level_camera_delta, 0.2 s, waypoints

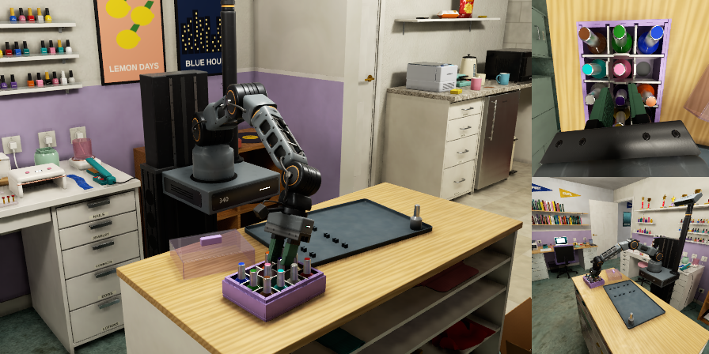R 32 537 1094, -26 91 -34, -80 0 61, 26. Base. Camera 622, 0 30 95, 100 0 0

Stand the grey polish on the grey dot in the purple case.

R500491500 B500500500
